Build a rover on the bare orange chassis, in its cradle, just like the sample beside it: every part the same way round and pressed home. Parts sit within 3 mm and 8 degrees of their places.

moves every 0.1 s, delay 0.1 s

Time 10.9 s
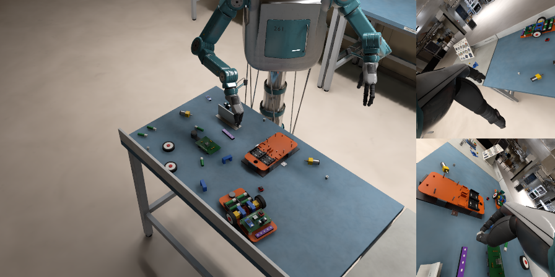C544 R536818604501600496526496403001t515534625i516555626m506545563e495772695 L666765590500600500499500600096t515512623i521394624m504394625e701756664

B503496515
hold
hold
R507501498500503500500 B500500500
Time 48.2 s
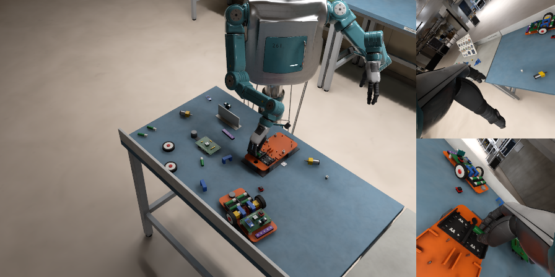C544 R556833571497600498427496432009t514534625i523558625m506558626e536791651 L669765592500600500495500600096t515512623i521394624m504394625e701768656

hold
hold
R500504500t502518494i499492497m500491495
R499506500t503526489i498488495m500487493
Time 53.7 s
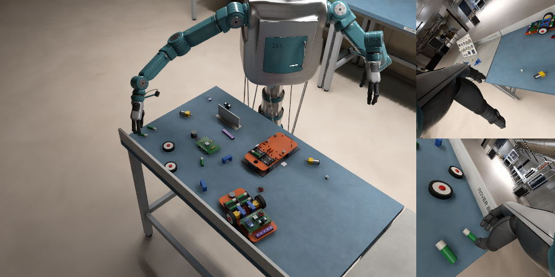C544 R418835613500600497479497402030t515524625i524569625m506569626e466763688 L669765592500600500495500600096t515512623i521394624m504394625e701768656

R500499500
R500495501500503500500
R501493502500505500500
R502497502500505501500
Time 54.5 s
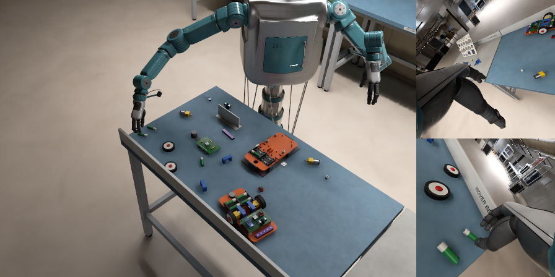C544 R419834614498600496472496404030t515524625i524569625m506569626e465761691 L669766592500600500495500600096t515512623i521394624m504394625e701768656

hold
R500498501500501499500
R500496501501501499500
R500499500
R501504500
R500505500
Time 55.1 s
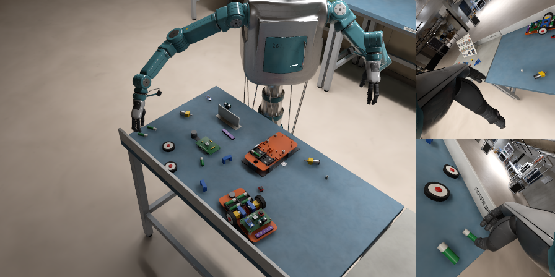C544 R419833614499600497471497404030t515524625i524569625m506569626e465760692 L669765592500600500495500600096t515512623i521394624m504394625e701768656

hold
hold
hold
R501496500500499500500
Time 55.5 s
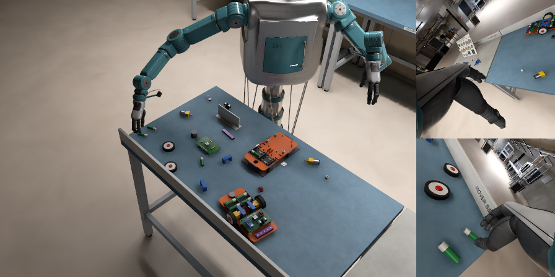C544 R419835614499600497471497404030t515524625i524569625m506569626e465761691 L669766592500600500495500600096t515512623i521394624m504394625e701768656

R501493500
R500497500499499500500
R499504500499499500500
hold
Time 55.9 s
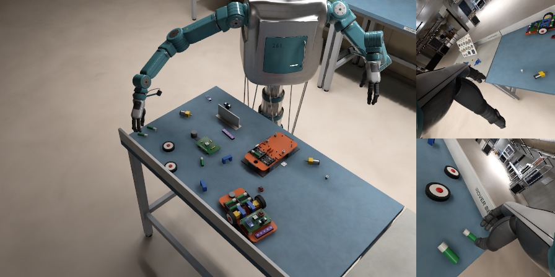C544 R419833614499600496473496404030t515524625i524569625m506569626e465760692 L669765592500600500495500600096t515512623i521394624m504394625e701768656

R500502500
hold
hold
R500497500
R500495500
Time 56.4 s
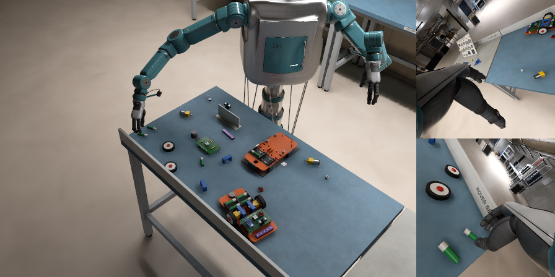C544 R419834614499600496473496404030t515524625i524569625m506569626e465761691 L669766592500600500495500600096t515512623i521394624m504394625e701768656

R500499500501500500500
R500504500
R500504499
R500502500
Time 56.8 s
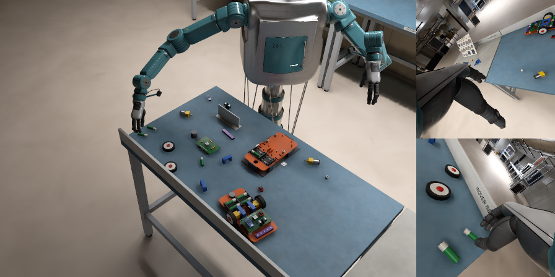C544 R419834614499600497473497404030t515524625i524569625m506569626e465761691 L669766592500600500495500600096t515512623i521394624m504394625e701768656

hold
hold
R500496500
R500494500
R500498500499500501500
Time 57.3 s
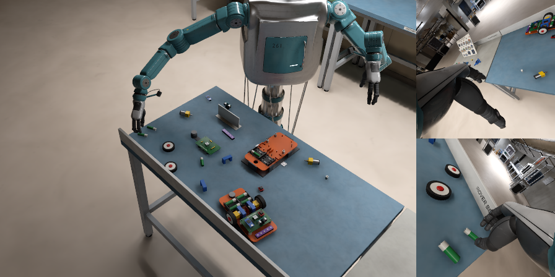C544 R419834614499600497473497404030t515524625i524569625m506569626e465761691 L669766592500600500495500600096t515512623i521394624m504394625e701768656

R500504500
R500505500
hold
hold
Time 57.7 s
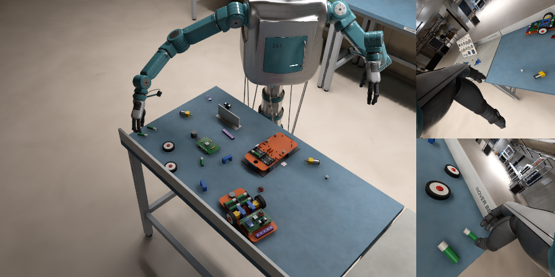C544 R419834614499600496473496404030t515524625i524569625m506569626e465761692 L669766592500600500495500600096t515512623i521394624m504394625e701768656

hold
R503507499
R505514498
R505517498501501499500
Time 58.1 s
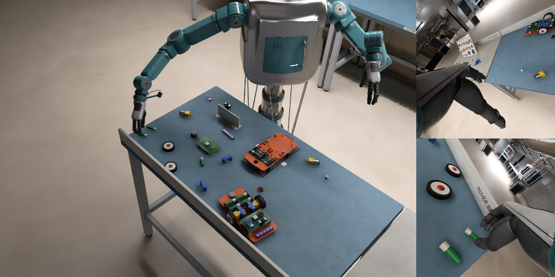C544 R420836614499600496473496404030t515524625i524569625m506569626e466762691 L669765592500600500495500600096t515512623i521394624m504394625e701768656

R503517499t500503500i500498500m500498500
R502514500500500500500t501505499i500499500m500498499
R501509500t500503500i500498500m500498500
R500504500t500501500
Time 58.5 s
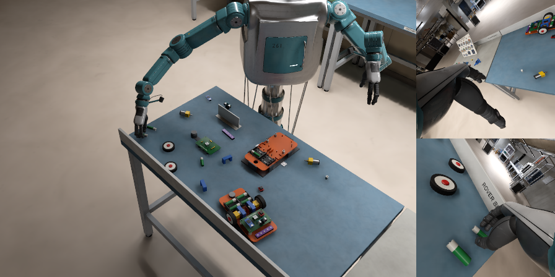C544 R421843614499600497472497404025t515527624i524568625m506567625e468766688 L669766592500600500495500600096t515512623i521394624m504394625e701768656

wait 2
Rt500503500i500498500m500497500
Rt500505500i500496500m500494500
Ri500495500
Rt500505500i500495500m500494500
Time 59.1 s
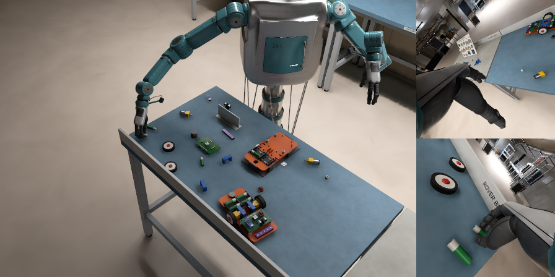C544 R421843614499600497472497404020t515529624i524565625m506564626e469767688 L669766592500600500495500600096t515512623i521394624m504394625e701768656

Rt500504500i500495500m500494500
Rt500504500i500495500m500494500
Rt500499500i500495500m500500499
Rt500504499i500499500m500498499
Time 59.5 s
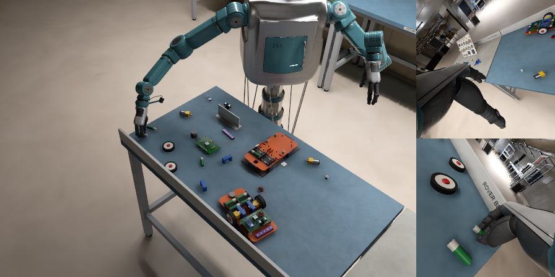C544 R421843614499600497472497404011t515533625i524559626m506558626e469767688 L669766592500600500495500600096t515512623i521394624m504394625e701768656

Rt501509497i499498499m500496498
Rt501515495i499497498m500493497
R500499500t501515496i499495498m500493497
R499493500t501514496i499494498m499492497
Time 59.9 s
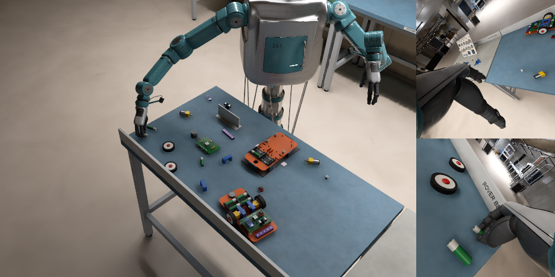C544 R421843614499600497472497404009t516534624i524559626m507558626e469767688 L669766592500600500495500600096t515512623i521394624m504394625e701768656

R499486500t501513496
R500484500
R501487500
R500492500
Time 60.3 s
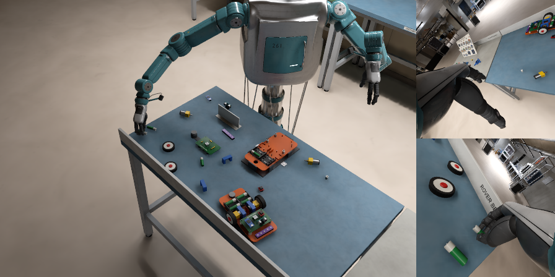C544 R421839614499600497472497404009t516535624i524559625m506558626e467764690 L669765592500600500495500600096t515512623i521394624m504394625e701768656

hold
hold
B501501500
B507506499
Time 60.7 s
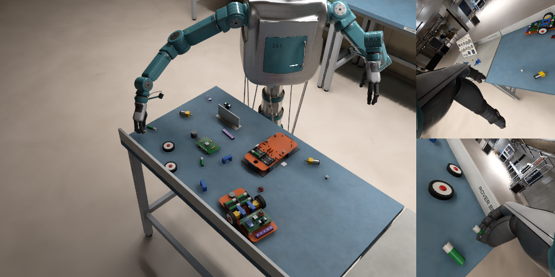C544 R421837614499600497472497404009t516535624i524559625m506557626e466762691 L669765592500600500495500600096t515512623i521394624m504394625e701768656

B518516498
B529524497
B532527497
B528524498
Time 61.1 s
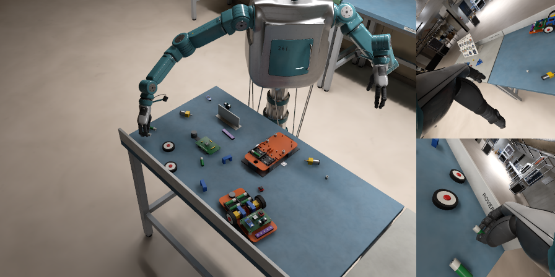C544 R428837606499600497472497404009t516535624i524559625m506557626e473763685 L676766583500600500495500600096t515512623i521394624m504394625e707768649

B517515499
hold
hold
hold
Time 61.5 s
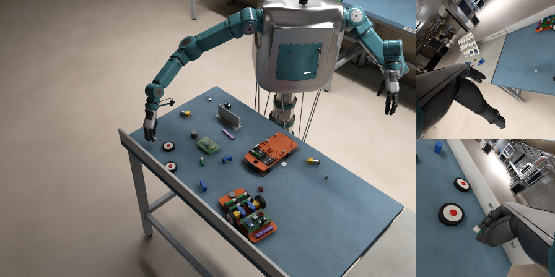C544 R434837600499600497471497404009t516535624i524559625m506557626e480762678 L682766576500600500496500600096t515512623i521394624m504394625e715768640

hold
hold
Rt500513496
hold
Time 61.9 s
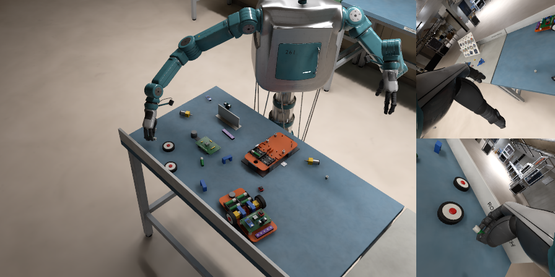C544 R434837601499600497471497404009t516535624i524559625m506557626e480763678 L681766577500600500496500600096t515512623i521394624m504394625e714768641

hold
hold
R508499498500496500500
R516499497500491500500
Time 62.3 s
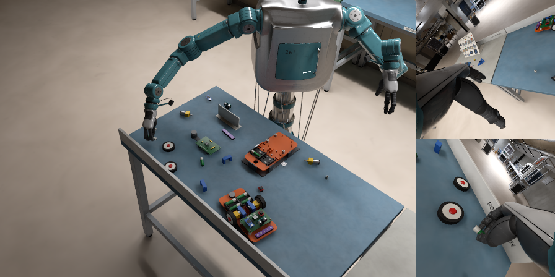C544 R434837601499600497472497404009t515535624i524559625m506557626e480763678 L681766577500600500496500600096t515512623i521394624m504394625e714768641

R524498496500486500500
R530497495500482500500
R533497494500480500500
R533497494500480500500
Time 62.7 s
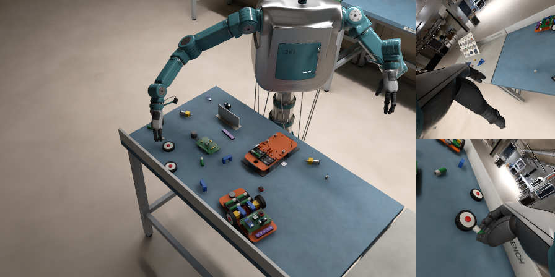C544 R445836599499600497494497400009t515535624i523559625m506557626e480763680 L681766577500600500496500600096t515512623i521394624m504394625e714768641

R534497493500481499500
R534497493500481499500
R534497493500480500500
R533497494500480500500
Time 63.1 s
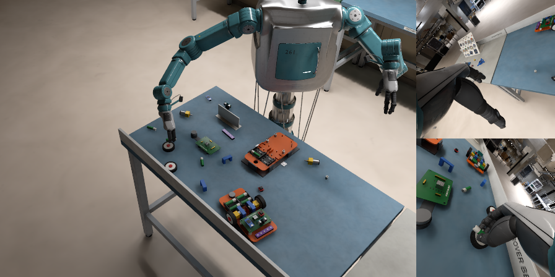C544 R460835596501600497523497403009t515535624i523559625m506557626e481764681 L681766577500600500496500600096t515512623i521394624m504394625e714768641

R533497494500480499500
R533497493500480499500
R534497493500481500500e500500490
R534497494500481500500e500500489
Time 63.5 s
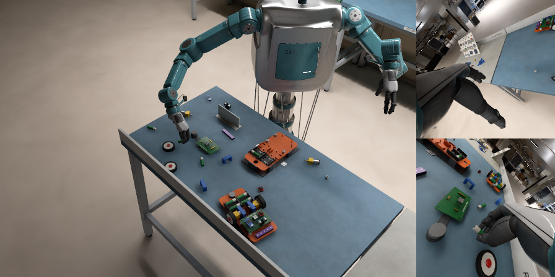C544 R474833593501600497551497414009t515535624i523559625m506557626e481765678 L681765577500600500496500600096t515512623i521394624m504394625e714768641

R533497494500480500500
R533497493500480499500
R533497493500481499500
R534497494500481500500
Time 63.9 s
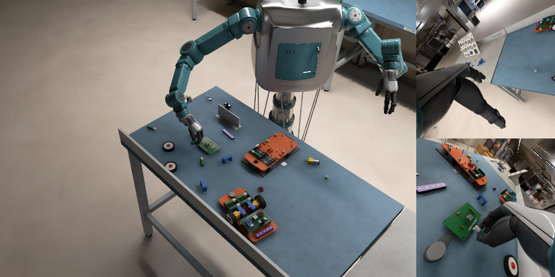C544 R488832590502600497573496432009t515535624i523559625m506557626e482766673 L681766577500600500496500600096t515512623i521394624m504394625e714768641

R534496494500481500500
R533496494501480500500
R533497493501480500500
R534497493500481499500
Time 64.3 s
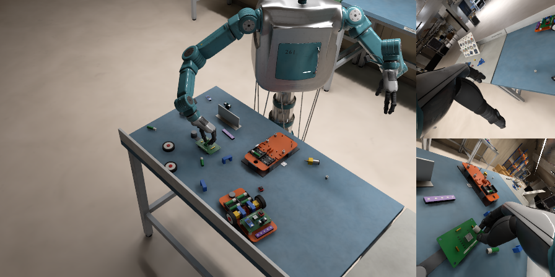C544 R503831588502600499590497456009t515535624i523559625m506557626e485769666 L681765577500600500496500600096t515512623i521394624m504394625e714768641

R534497494500481499500t499513496
R533497494500480500500
R533497493500480500500
R534497493500481499500
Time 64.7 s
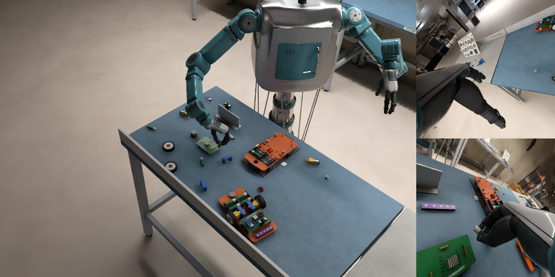C544 R517829585503600499599497484009t515534625i523558625m506557626e490772656 L681765577500600500496500600096t515512623i521394624m504394625e714768641

R534497493500481499500
R533497494500481500500
R533497494500481500500
R534497493500480500500
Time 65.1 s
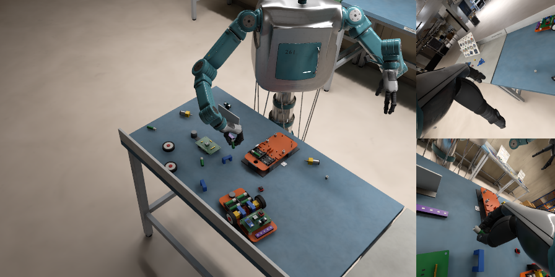C544 R532828582503600500599497513009t515534625i523558625m506558626e497774646 L681765577500600500496500600096t515512623i521394624m504394625e714768641

R534497493500480500500
R534497493500481500500
R534497494500481500500
R533498494500481500500
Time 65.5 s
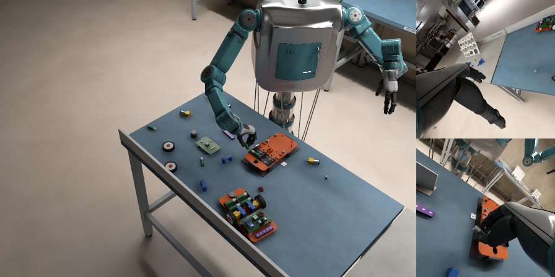C544 R546827579503600501591496541009t515534625i523558625m506558626e507775634 L681766577500600500496500600096t515512623i521394624m504394625e714768641

R533500494500481500500
R531503494500482500500
R521506496500487501500
R510508498500493501500
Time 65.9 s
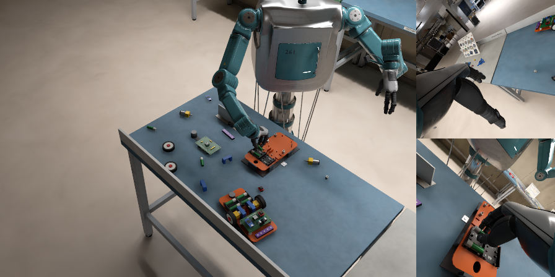C544 R560828577503600502576496564009t515534625i523558625m506558626e520773624 L681766577500600500496500600096t515512623i521394624m504394625e714768641

R503506500500497500500
R501502500
hold
hold
R501501499505499504500
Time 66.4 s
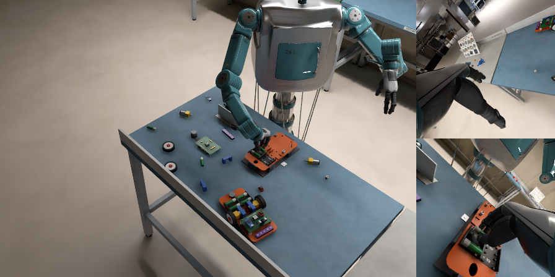C544 R561830577502600503574496568009t515534625i523558625m506558626e525772622 L681765577500600500496500600096t515512623i521394624m504394625e714768641

R501502500509498508500
R502503500508499507500
R501505500504500504500
R501504499501500502500
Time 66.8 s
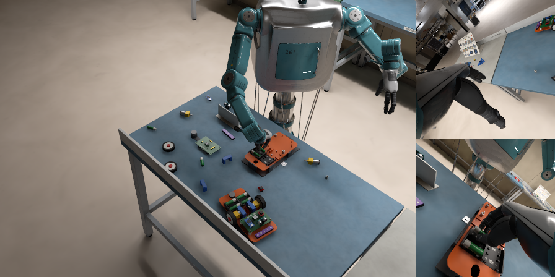C544 R561830577495599512573496568009t515534625i523558625m506558626e531769617 L681766577500600500496500600096t515512623i521394624m504394625e714768641

R502503497499500500500
R501503498495500496500
R500504501491500492500
R499505501492500492500
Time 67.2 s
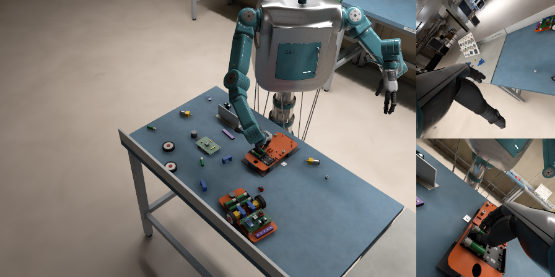C544 R561832576495599510573497568009t515534625i523558625m506558626e532769617 L681765577500600500496500600096t515512623i521394624m504394625e714768641

R499505501494500494500
hold
hold
hold
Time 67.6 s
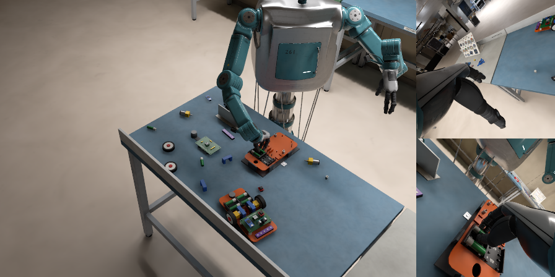C544 R561833577503600501572497569009t515534625i523558625m506557626e526773622 L681765577500600500496500600096t515512623i521394624m504394625e714768641

R501503499
R501504500t500510497i499496499m500495498
Rt500503499i500499499m500498499
Rt500499500i500501500m500501500
Rt500499500i500501500m500501500
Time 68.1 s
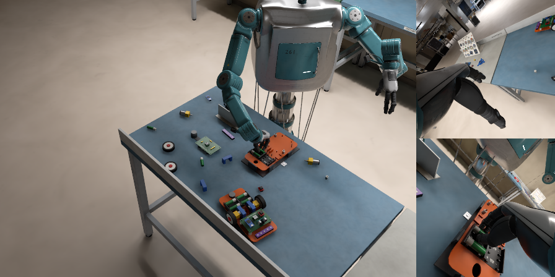C544 R561833577504600501572497569009t515534625i523559625m506558626e526773622 L681765577500600500496500600096t515512623i521394624m504394625e714768641

Rt500498500i500502500m500502500
R500502500t500498500i500503500m500503500
Rt500497500i500504500m500505501
Ri500502500m500506501
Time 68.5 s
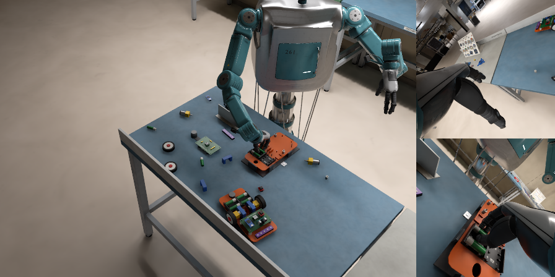C544 R561834577504600501572496569013t515531625i523561625m506559625e526773622 L681766577500600500496500600096t515512623i521394624m504394625e714768641

hold
Rt499496500m500506502
R500500501m500507502
R500494501t499495500
R500489500m500508502
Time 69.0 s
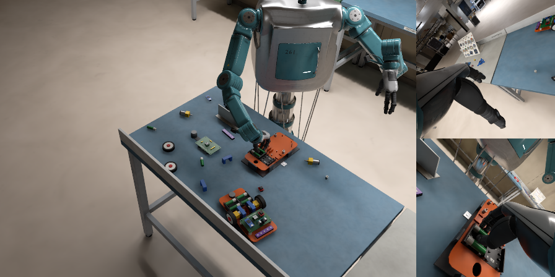C544 R561834577503600501573497569015t516532624i523563625m506560625e526773622 L681766577500600500496500600096t515512623i521394624m504394625e714768641

R500491500t499497501
Rt500501500m500499500
Rt500503500m500497499
R500500500t500504500i500498500m501495499
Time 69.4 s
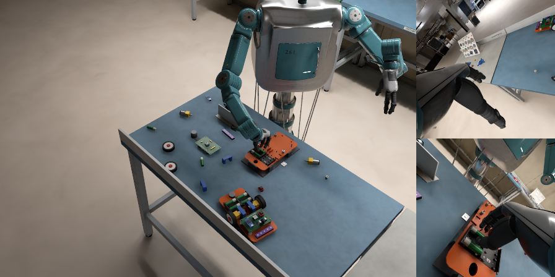C544 R561831577503600501573497569022t515528625i523563625m506566626e524773622 L681765577500600500496500600096t515512623i521394624m504394625e714768641

Rt500505500i500496500m501493499
Rt500505500i500496500
Rt500505500i500495500m500494500
Rt500505500i500496500
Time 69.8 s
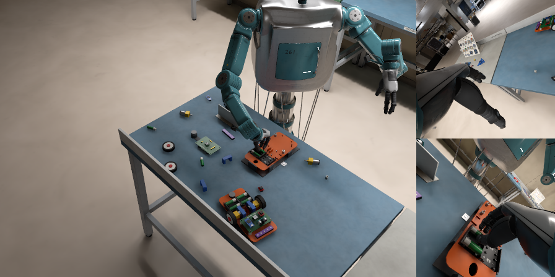C544 R561831577504600501573497569011t515533624i524559625m507559625e524773622 L681765577500600500496500600096t515512623i521394624m504394625e714768641

Rt500502499i500499499m499498499
Rt501507498i500497499m499496498
Rt500501500i500499500m500499500
Rt500505499i500497500m500497500
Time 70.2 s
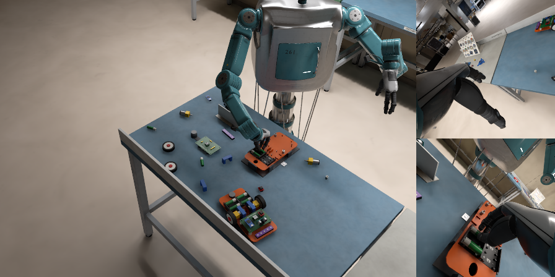C544 R561831577504600501573497569002t515539623i524556625m506555624e524773622 L681766577500600500496500600096t515512623i521394624m504394625e714768641

Rt501508498i499496499m500496499
R500501500t500499500i500501500m500501500
R500505499
R500510499t499495502m500503501
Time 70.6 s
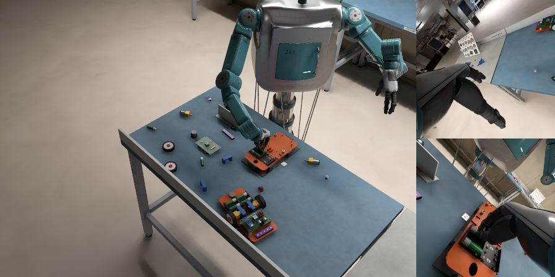C544 R561831577504600501573496569000t516542623i523554625m506554624e525773622 L681765577500600500496500600096t515512623i521394624m504394625e714768641

R500510499m500502501
R499508499t500501500m500499500
R499507500t501504499i500498500m500497499
hold
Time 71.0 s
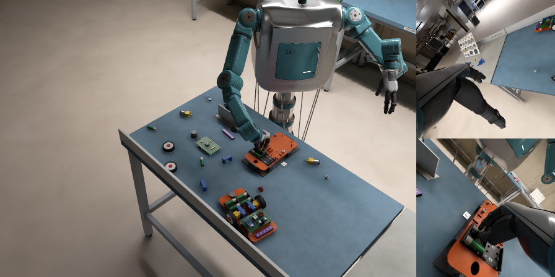C544 R561833576504600501573496569002t515540624i524557625m506557625e526773622 L681765577500600500496500600096t515512623i521394624m504394625e714768641

Rt500503499i499497499
hold
R499505500
R500500500
R500495500
R500491500m500496498
R499489500t500503499i500499500m500498499
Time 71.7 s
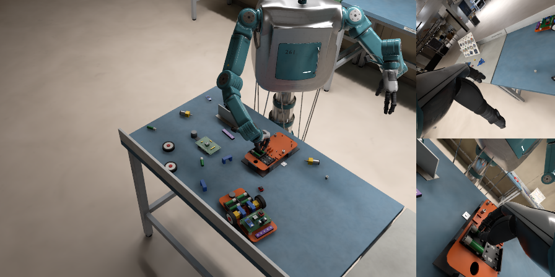C544 R562832576503600501573497569000t515541623i523554624m506555625e525773622 L681766577500600500496500600096t515512623i521394624m504394625e714768641

R500486500t500496501i501502501m500502501
R500485500
R500487500
R500491500
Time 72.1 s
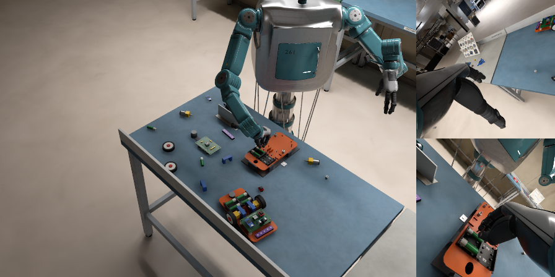C544 R561826576503600501573497569000t515540624i524555625m506555625e523772622 L681765577500600500496500600096t515512623i521394624m504394625e714768641

hold
hold
hold
B499499496
